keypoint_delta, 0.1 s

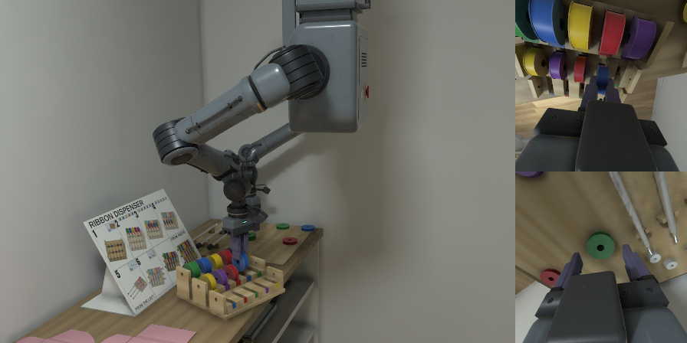R -51 615 1960, 0 100 0, -69 0 72, 76. L -69 559 1492, 0 100 1, 71 -1 71, 18. Base. Camera 677, -1 20 98, 100 3 0

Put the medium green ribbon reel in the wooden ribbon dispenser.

R500522499500500499500500499 L500509501488499487513499512 B500500500
